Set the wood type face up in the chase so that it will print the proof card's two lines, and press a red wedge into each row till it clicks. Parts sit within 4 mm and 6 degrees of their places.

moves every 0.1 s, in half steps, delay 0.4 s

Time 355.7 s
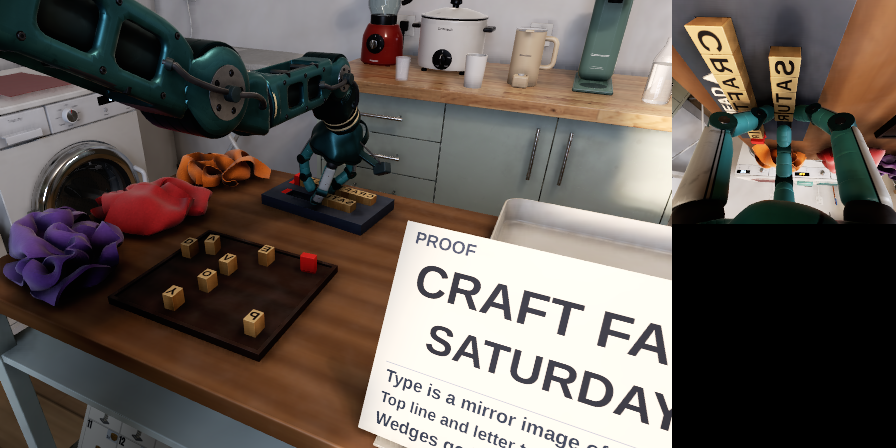C528 R491588454468591525414484451021t500479653i518511653m487507649e463524373

R495466498502518510500m495503502
R487474494503544523500m496502502
R482486492503568537500
R478494495505584544500
R477494498507590547500
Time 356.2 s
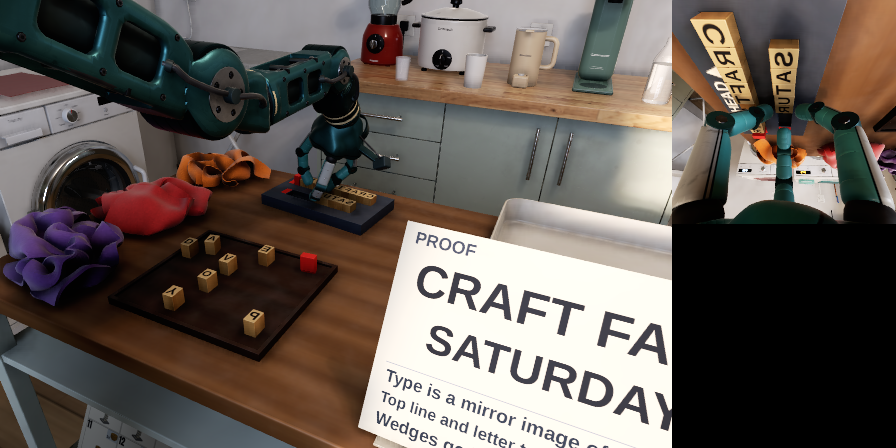C528 R491584454468591526414483453028t500476653i521512653m483510650e463525373

R472494503511592549500
R471494507513592550500
R471494507513592554500
R469496506512590556500
R467498500511588558500
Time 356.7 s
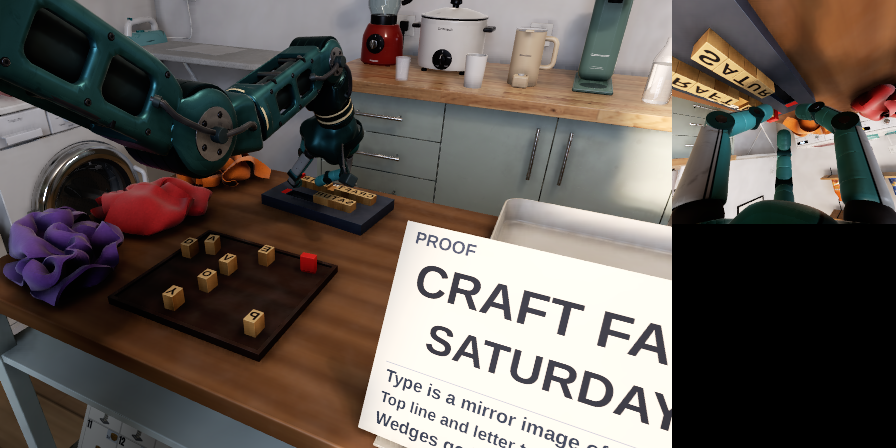C528 R486579454465578552411455507031t500476653i521512653m480512652e460534367

R465498495511586560500
R464496488506584564500
R464496484501584566500
R461498478498582567500
R458498470493580569500
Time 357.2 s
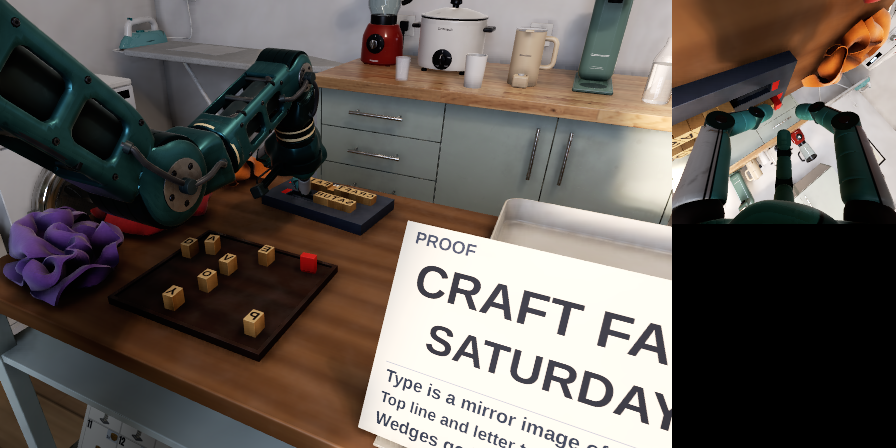C528 R480577455486560579462423551031t500476653i521512653m480512652e453544360

R453500459487576573500
R449500453481574572500
R445500442472572573500
R443498433465568572500
R442498419457566571500
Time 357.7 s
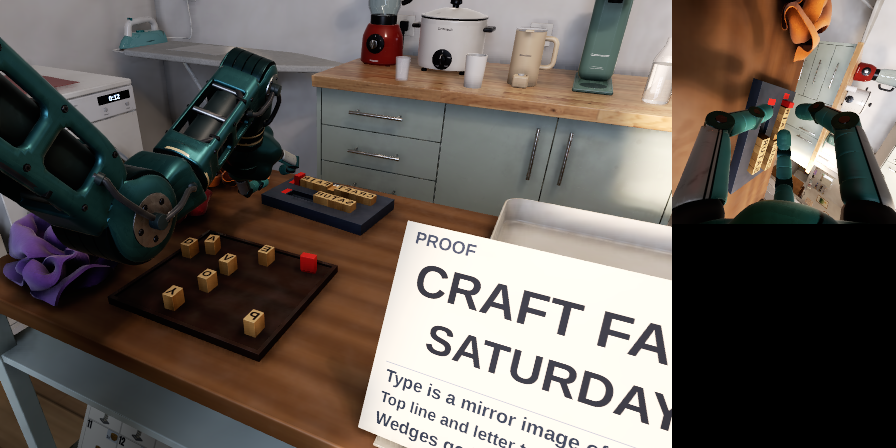C528 R470577451516558580550426545031t500476653i521512653m480512652e446550354

R443496411450560567500
R451496408447552560500
R459500411450542548500
R471504428458530534500
R481506450470518522500
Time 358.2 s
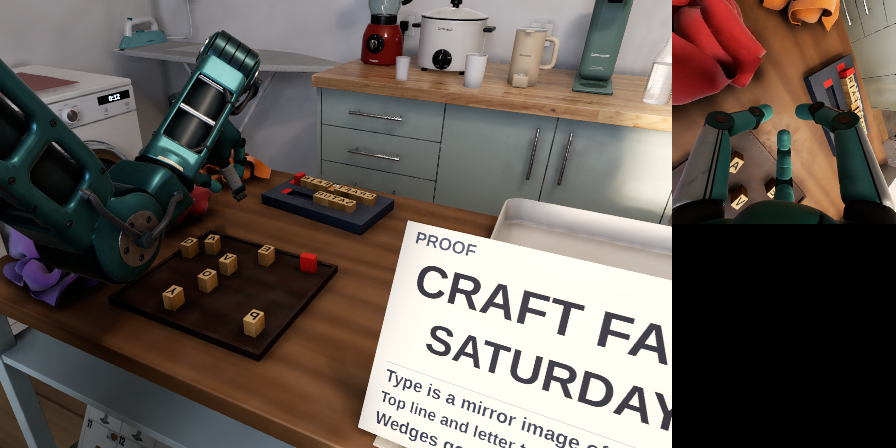C528 R454577433511588546599489498031t500476653i521512653m480512652e444553350

R490508474484508511500
R496510489494504504500
hold
R502504501
hold
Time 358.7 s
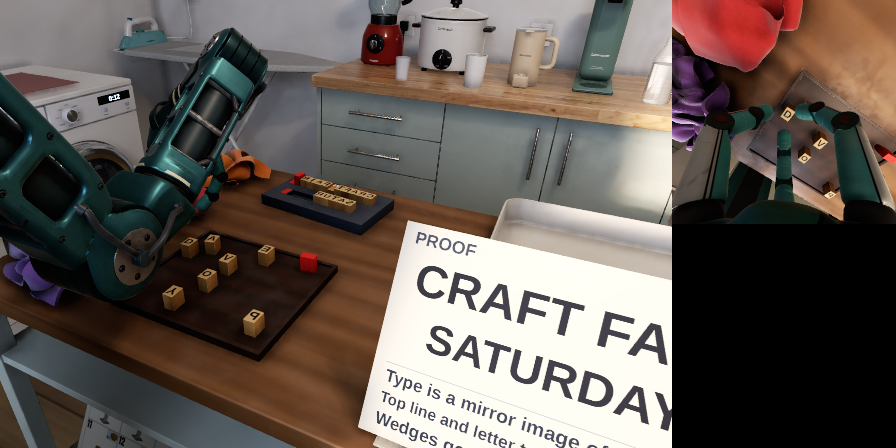C528 R443577412484598510591518463031t500476653i521512653m480512652e445555346

hold
hold
R495518502
R492534503
R492540503
R497536503
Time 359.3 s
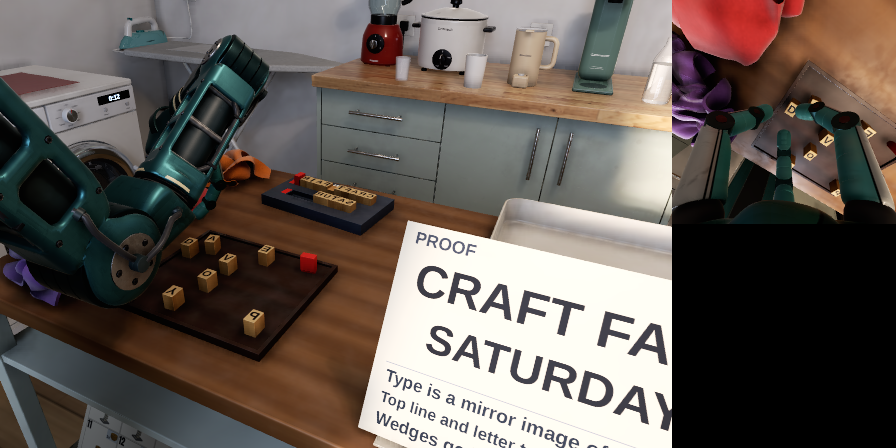C528 R443578411483598508590519461031t500476653i521512653m480512652e445555346

R500530500
R500522500
R500516500
R500510500
hold
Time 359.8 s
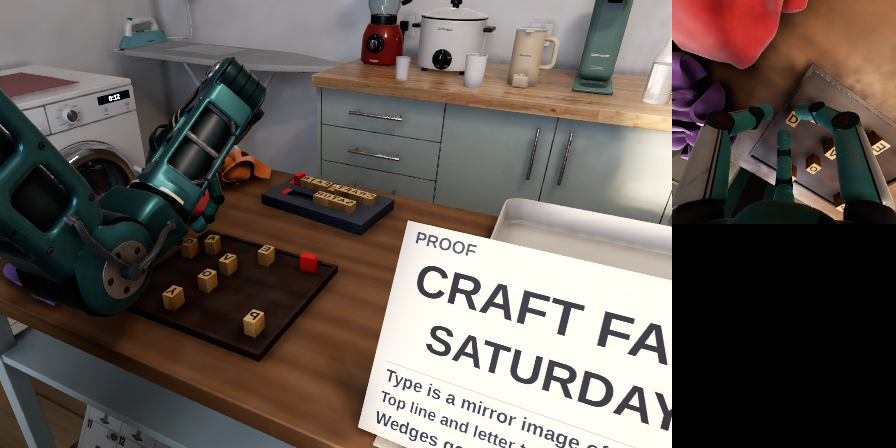C528 R442585411482598507590519461031t500476653i521512653m480512652e443556344

R500502500
hold
hold
Rt500503500i497498500m502499500
Rt500505500i495497500m504498500
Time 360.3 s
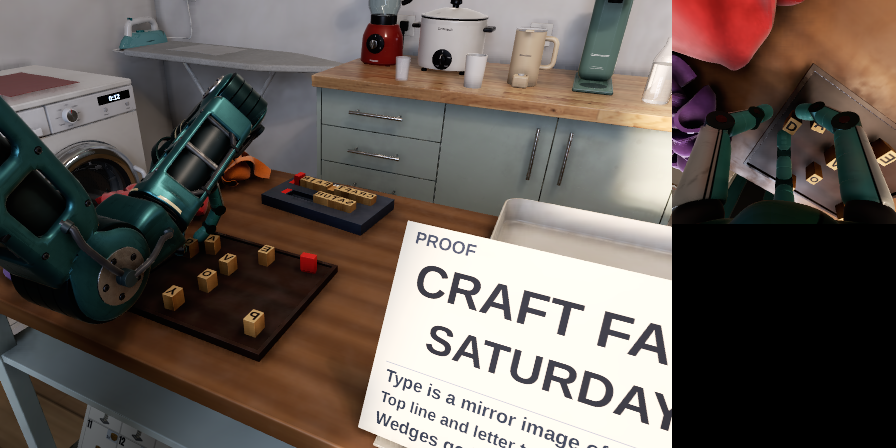C528 R442589411483598508590519461031t500476653i521512653m480512652e443557342

Rt500505500
Rt500505500i495497500m504498500
Rt500502499i497498498m502499499
Rt500503498i493496496m506497497
hold
R500500500t500502499
R500494500
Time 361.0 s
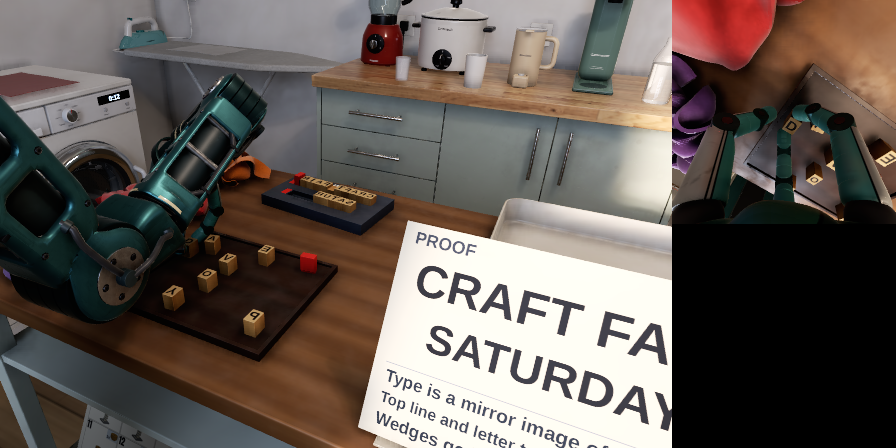C528 R442589411483598508590519461023t500482653i518510653m482510653e443557342

R500486500
R500470500
R501452503503498499500
R505438513513494491500
R510432526526486481500
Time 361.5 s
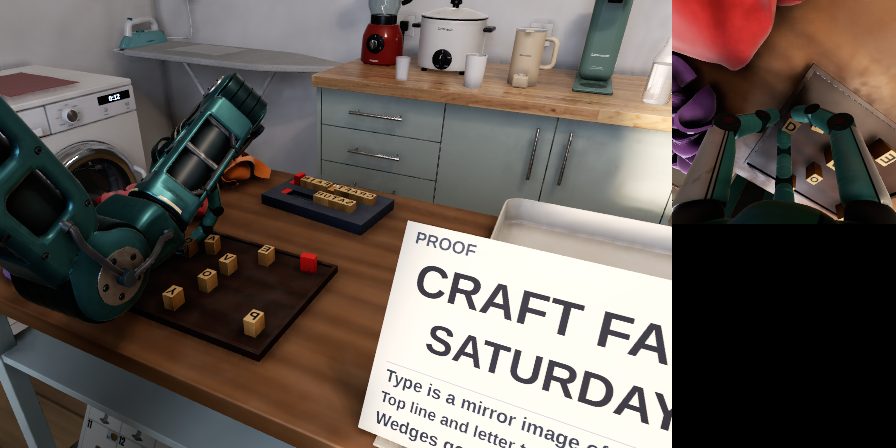C528 R442589411483598507590519461020t500485651i517510652m482510652e443557343

R514440537545472463500
R518454543559458447500
R518468534562450436500
R521476522556446429500
R523480512545444424500
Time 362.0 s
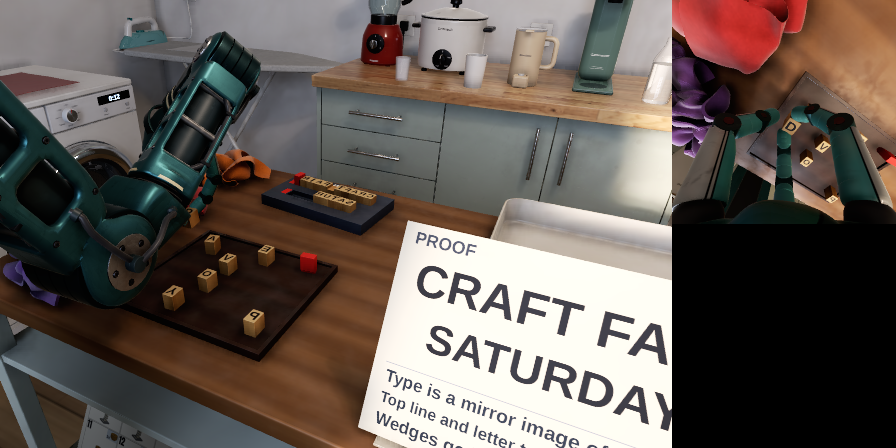C528 R443576414489598516593516467020t500485651i517510652m482510652e444555346

R525484507536442420500
R527488503527440416500
R527492499519438414500
R523494497507436416500
R523496497496436415500
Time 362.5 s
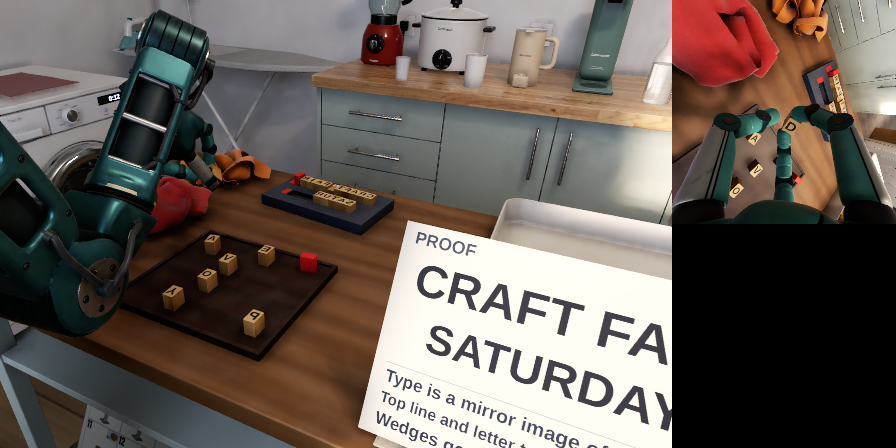C528 R449566423521574564594466508020t500485651i517510652m482510652e438559339

R523498497488438415500
R523500497480438417500
R523502497472436420500
R523504497465436423500
R524508495456436428500
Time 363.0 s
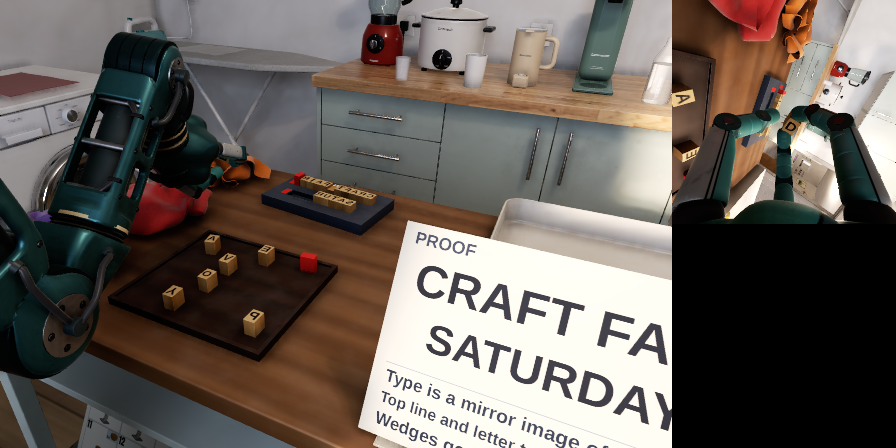C528 R456563424521546586530413539020t500485651i517510652m482510652e435562331

R525510494447438432500
R523514493440438438500
R519516491436438443500
R515518491432438447500
R511522490427438452500
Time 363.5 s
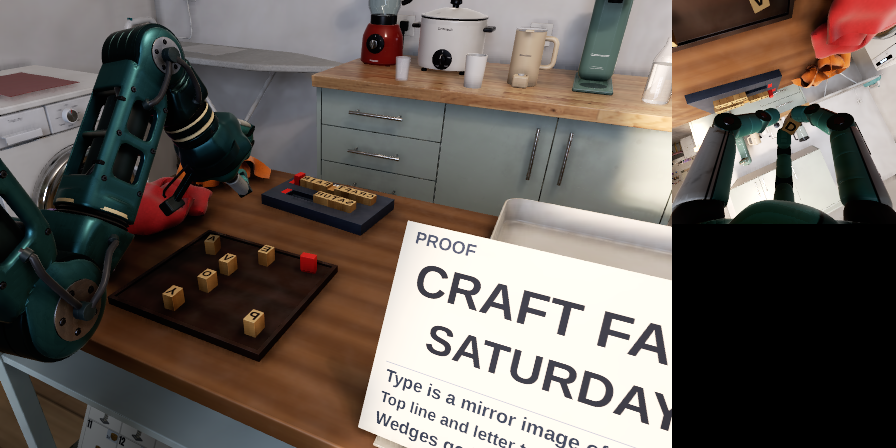C528 R462564423506559581443436551020t500485651i517510652m482510652e435561335

R505532480423440461500
R500546471426446469500
R499560473447462481500
R498568479471480491500
R499564488488494497500
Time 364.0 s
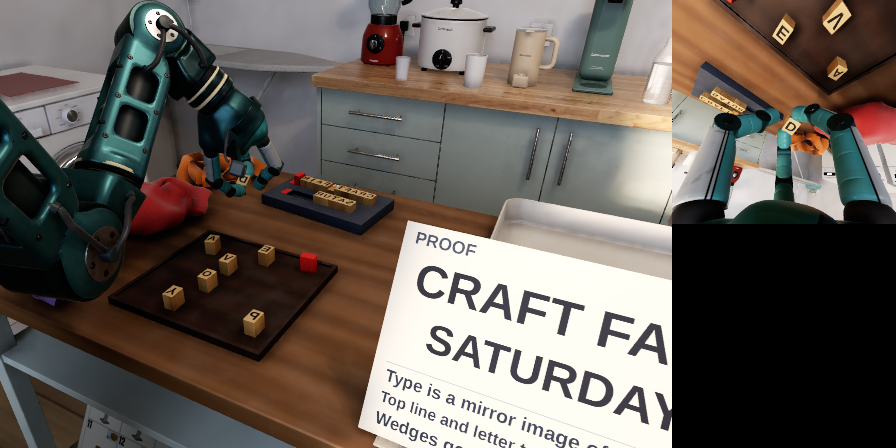C528 R467569419509592538403501522020t500485651i517510652m482510652e435555348

R500552496
R500532500
R500518500
hold
R500504500
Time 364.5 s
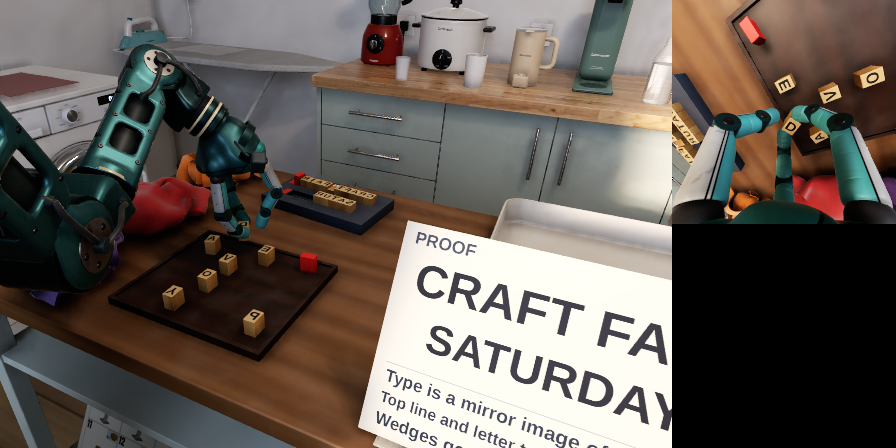C528 R467584413519598502402519489020t500485651i517510652m482510652e433555349

hold
hold
hold
hold
hold
